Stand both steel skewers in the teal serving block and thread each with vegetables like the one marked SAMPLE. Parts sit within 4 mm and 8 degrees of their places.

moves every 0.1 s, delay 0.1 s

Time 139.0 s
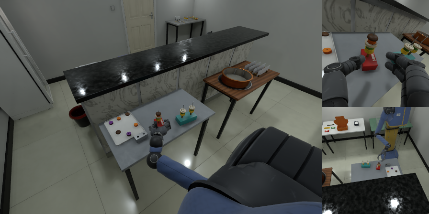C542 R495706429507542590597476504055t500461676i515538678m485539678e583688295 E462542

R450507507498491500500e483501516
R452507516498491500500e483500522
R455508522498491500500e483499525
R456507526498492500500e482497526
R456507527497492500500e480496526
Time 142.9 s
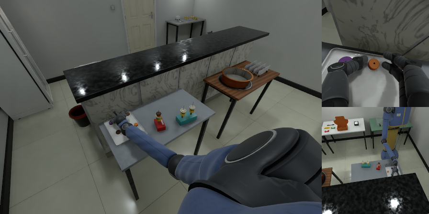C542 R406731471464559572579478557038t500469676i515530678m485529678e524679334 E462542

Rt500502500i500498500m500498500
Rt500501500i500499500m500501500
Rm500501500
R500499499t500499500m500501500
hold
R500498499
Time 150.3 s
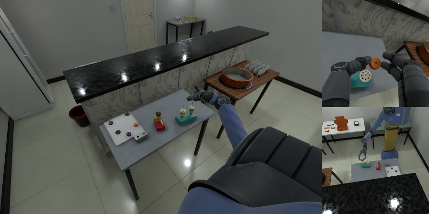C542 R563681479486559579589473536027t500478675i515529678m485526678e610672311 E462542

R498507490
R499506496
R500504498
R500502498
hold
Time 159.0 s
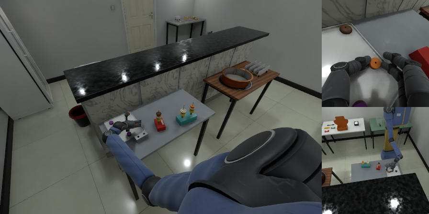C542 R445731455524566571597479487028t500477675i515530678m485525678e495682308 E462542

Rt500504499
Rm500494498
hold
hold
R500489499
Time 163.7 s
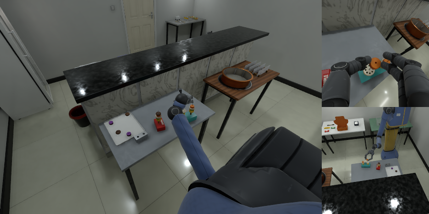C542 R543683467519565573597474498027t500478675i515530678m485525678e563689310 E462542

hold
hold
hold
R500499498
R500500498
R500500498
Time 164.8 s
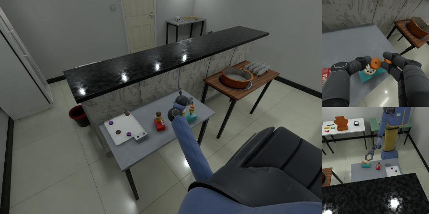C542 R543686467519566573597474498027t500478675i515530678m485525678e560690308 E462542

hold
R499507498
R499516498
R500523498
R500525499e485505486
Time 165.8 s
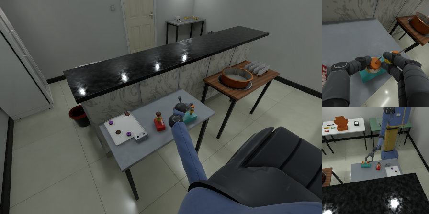C542 R543700467519566573597474498027t500478675i515530678m485525678e553693299 E462542

Rt500503499m500496499
R500499499t500501500m500499500
R500498499t500499500i500501500m500501500
R500497498t500498500i500503500m500502500
R499496493t500497500i500502500m500502500
R499494486i500499500
R499492479t500496501m500502500
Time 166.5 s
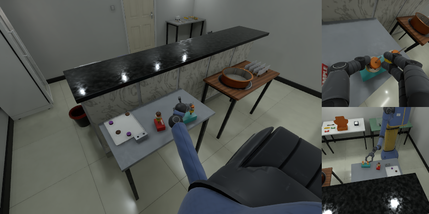C542 R543699465519566573597474498032t500475675i515531678m485528678e553693298 E462542

R499490476t500495501
R499492480
R499495487t500497501e508500496
R500497494e505500500
hold
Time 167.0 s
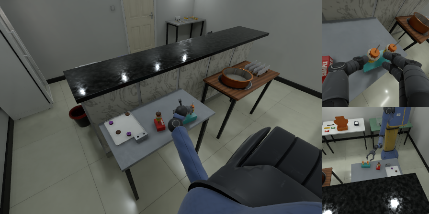C542 R542696456519565573597474498037t500470676i515530678m485529678e558694293 E462542

Rt500499500
R499497498
hold
R500498498i500501500m500501500
Rt500491503i500509503m500509503
Rt500472506i500528505m500528505
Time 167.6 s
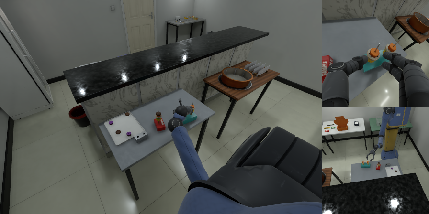C542 R543696456519566573597474498039t500469676i515530678m485530678e558694293 E462542

Rt500452503i500541503m500542503
Rt500454498i500549497m500549497
Rt500467494
Rt500485496i500519496m500519496
Rt500493498
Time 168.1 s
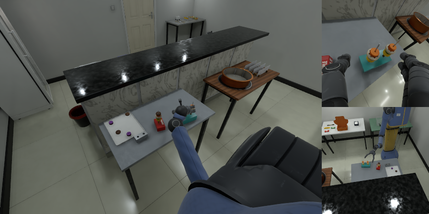C542 R543696456519566573597474498147t500414679i515584680m485584680e558694293 E462542

Rm500502499
R499498498t500504499i500496499m500496499
R493499494500498500500t500512500i500488500m500488500
R484501488500495499500m500489499
R473503480501492499500t500510499i500489499m500489499
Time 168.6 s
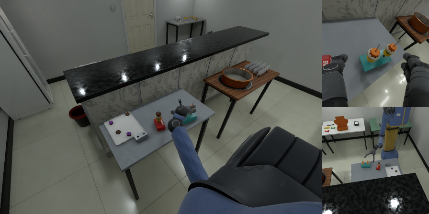C542 R540697454517566573597474501143t500417677i515581679m485582679e557694290 E462542

R463505474502490499500t500508499i500489499m500489499e491505466
R459506470502488499500t500506500i500489500m500488500e493504462
R457507469502487500500t500506500i500488500m500487500e492503460
R457507469502487500500t500507500i500487500m500487500e492502461
R457507470502487500500t500508500i500488500m500487500e494501464
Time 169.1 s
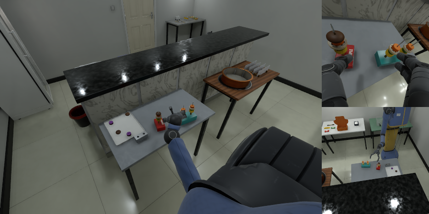C542 R522700442504564577594472518116t500427677i515566678m485565678e555696274 E462542

R456507470502486501500t500508500i500488500m500487500e497500467
R456508470500486501500t500509500i500488499m500487498e498499471
R455507473499486500500t500509500i500488494m500488492e497498479
R453508477499486500500t500510500i500488488m500487485e496499487
R450510484497485500500t500510500i500487484m500488485e492501498
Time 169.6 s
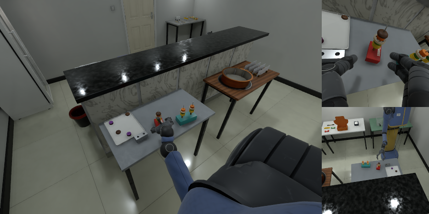C542 R497705426485563576587472540083t500440677i515546676m485544675e553696259 E462542

R450511491496485500500t500510499i500489489m500491491e486502509
R449511500495486499500t500511491i500496494m500497496
R449512507494486498500t500512486i500498498m500498499
R449511511493485497500t500512484i500498499
R449511512492486497500t500510493m500498499
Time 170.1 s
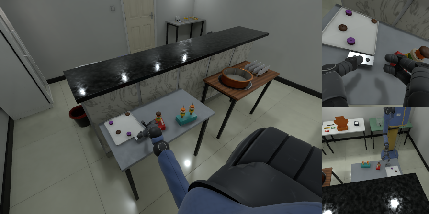C542 R466713423467570563570474566049t500460666i515532660m485531660e541696269 E462542

R449511513492486496500t500507502i500492498m500493498
R449511513492486495500t500497503i500499500m500500501
R450510512492486494500t500499497i500501501m500502501
R450510512491487494500t500500495m500503501
R449510512491487493500t500501497i500501500m500501500
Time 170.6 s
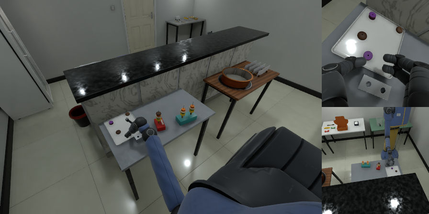C542 R440719429461580545550478584041t500465662i515529660m485529660e523694285 E462542

R449510512492487493500t500505498i500495498m500494498
R454509511494488494500t500501499i500501500m500501500
R461507509495490494500m500501500
R472504506496493496500t500499500m500503501
R482502503498495498500
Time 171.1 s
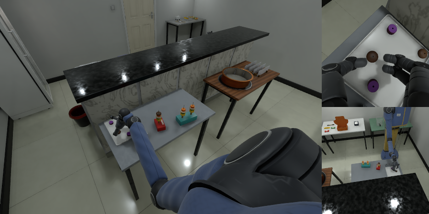C542 R415726435464590524527485595039t500468658i515529660m485529660e504685308 E462542

R492500500
hold
R500498499
hold
R500499499
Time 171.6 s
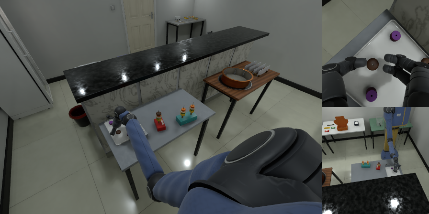C542 R410727436465591521523487596040t500468659i515530660m485530660e500682312 E462542

hold
hold
hold
R501503497e503499505
R502509496
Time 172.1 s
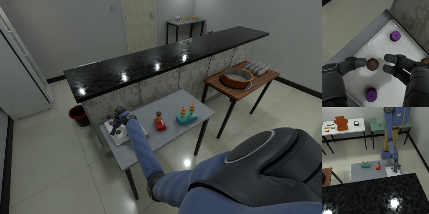C542 R410727436465591521523487596040t500468659i515530660m485530660e500682312 E462542

R502514497
R501516498
R500513499
R500508499
hold
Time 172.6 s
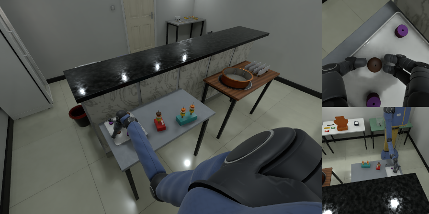C542 R410736435465591521523487596040t500468659i515530660m485530660e503683312 E462542

hold
R500498499
hold
hold
hold
R500499499
hold
R500499499
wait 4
Rt500510500i500492500m500492500
Rt500502500i500499500m500499500
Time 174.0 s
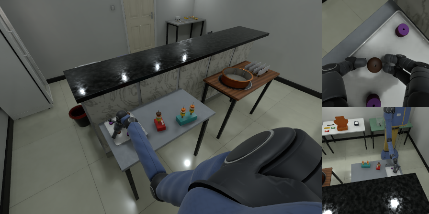C542 R410736436465591521523487596040t500468658i515530660m485530660e504683313 E462542

Rt500503499i500498499m500498499
Rt500501499i500500499m500499499
Rt500502499
Ri500499500
Rt500502500m500498500
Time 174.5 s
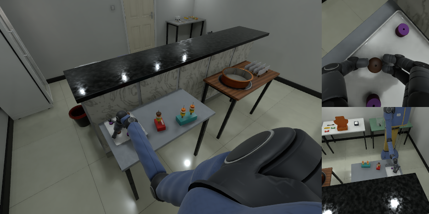C542 R410737436465591521523487596032t500473658i515527659m485527660e504683313 E462542

Ri500498500
Rt500503499m500497499
hold
Ri500499500
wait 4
R500499499
hold
hold
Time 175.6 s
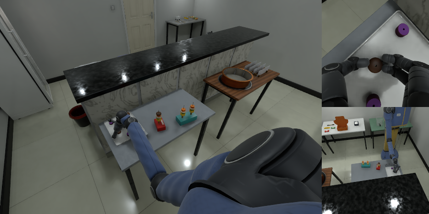C542 R410737436465591521523487596030t500474658i515524659m485527659e504683313 E462542

R500493499
R501485499
R506475498500501500500
R513469498500503500500
R527472498500507499500
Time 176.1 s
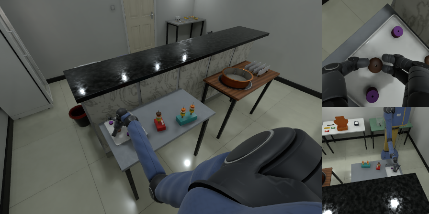C542 R413729435465591522524487596029t500474658i515524659m485527660e503683311 E462542

R539477497499510498500
R546479497498512498500
R549478498498512498500
R550478498499513497500
R549478497499513497500
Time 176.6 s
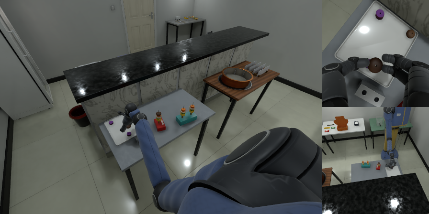C542 R436716435472592526543488590029t500474658i515524659m485527660e507687304 E462542

R549478497498513498500
R550478498498513498500
R550478498498513497500
R550478498498513498500e514502503
R550478498498512498500e511502502
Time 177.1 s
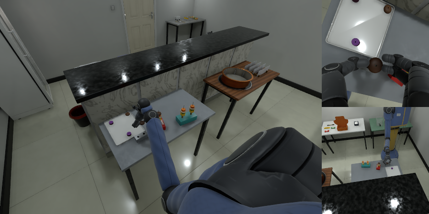C542 R467704435482594529565489575029t500474658i515524659m485527660e517690301 E462542

R550478498498512498500e514502504
R550479500499513499500e517501507
R551480503499514499500e519500509
R551482507499514499500e520499514
R551485511499513499500e520499517
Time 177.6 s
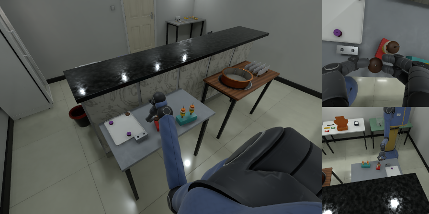C542 R495694436490595530581490557029t500474658i515524659m485527660e525691303 E462542

R550488516500513499500e521498520
R549490519500513499500e522496521
R549490521501513499500e524495522
R549491521501513499500
R548491521501512499500
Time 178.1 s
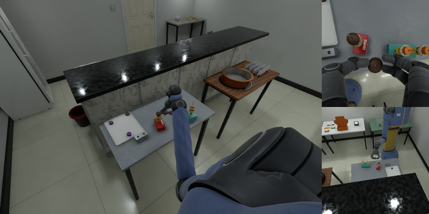C542 R523689447499595532593490535029t500474658i515524659m485527660e536689313 E462542

R548491521501512500500
R548491521502513500500
R548491521502513499500
R549491521502513499500
R547491520502512499500
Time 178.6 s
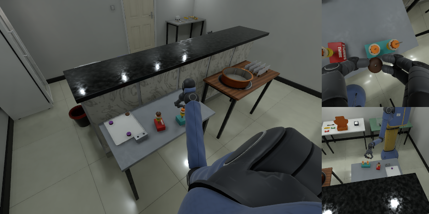C542 R548685459506594533598489514029t500474658i515524659m485527660e547686321 E462542

R541492517501510499500
R533493514501509499500
R523494509501507499500
R514495505501504500500
R508497502501502500500e500497505
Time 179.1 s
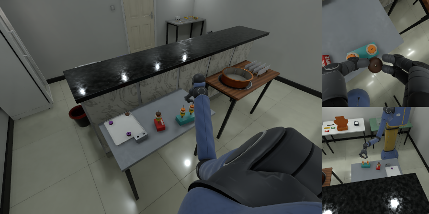C542 R566683467512594532599489497029t500474658i515524659m485527660e559681330 E462542

R504497501
hold
R501498499
hold
R500498498
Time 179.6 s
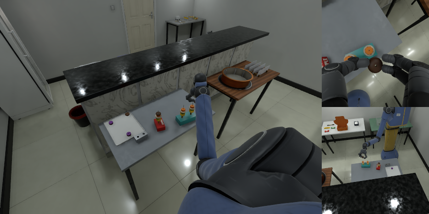C542 R568683468512594533599489496029t500474658i515524659m485527660e559681331 E462542

hold
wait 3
R497500508
R493503517
R491505522
R492507522500501500500
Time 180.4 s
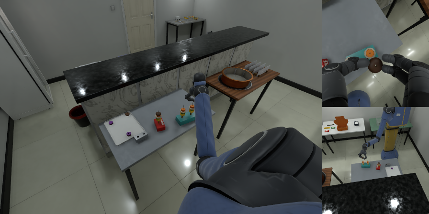C542 R567684473512594533599488496029t500474658i515524659m485527660e559679334 E462542

R494507515
R497506505
R499505500
R500502498
R499500498
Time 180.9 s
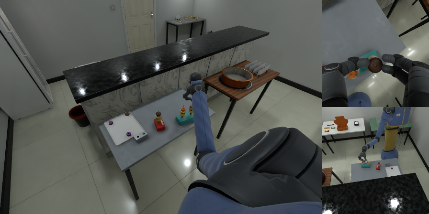C542 R564688480513594532599488495029t500474658i515524659m485527660e560677337 E462542

hold
hold
hold
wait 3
R500497498
hold
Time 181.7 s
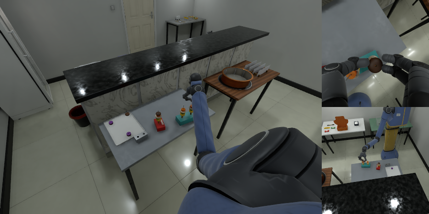C542 R564689480513594532599488495029t500474658i515524659m485527660e560677337 E462542

R500498498
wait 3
R500500498
R500501498
R500501498
R500501498
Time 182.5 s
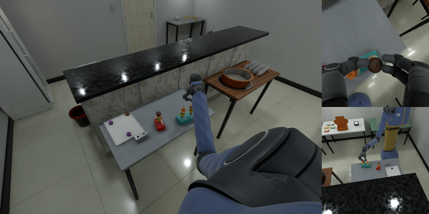C542 R564690479512594532599488495029t500474658i515524659m485527660e560677337 E462542

R499501499
R499500499
hold
hold
hold
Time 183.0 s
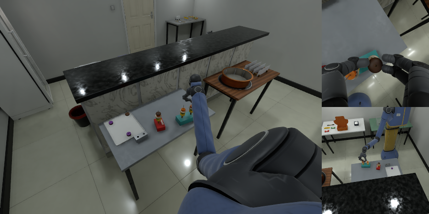C542 R564691479513594532599488495029t500474658i515524659m485527660e560678336 E462542

R500503498
R500510498
R500515499
R500517499
R500513499
